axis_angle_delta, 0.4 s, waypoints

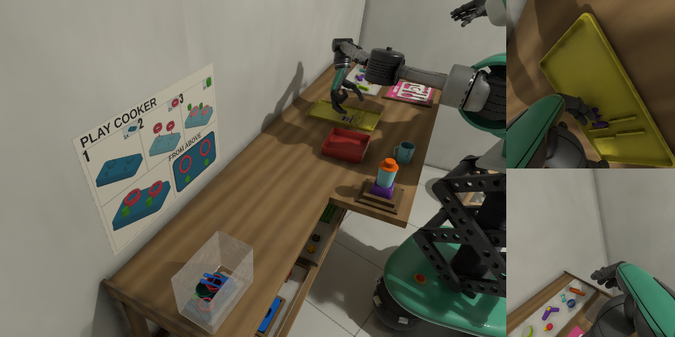R 430 -343 306, 60 48 -64, 69 -72 10, 96, tips 15 -12 123, 21 106 124, 4 106 125, -13 107 122, -28 104 102. L 529 135 57, -82 -8 -57, -41 -63 67, 60, tips 15 -9 124, 24 -85 125, 6 -84 125, -10 -41 66, -21 -39 60. Base. Camera -141 1201 650, 61 -52 -60, -65 -76 0

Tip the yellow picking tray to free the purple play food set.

right position: 0.0 0.0 0.0; thumb: 0.0 0.0 0.0
left position: -1.5 0.5 0.2; rotation: -0.07 -0.16 -0.98 16.2; gripper: 5.9; thumb: 0.0 0.0 0.0; index: 0.0 0.0 0.0; middle: 0.0 0.0 0.0; ring: 0.0 0.0 -0.1; little: 0.0 0.0 0.0
base: 0.0 0.0 0.0
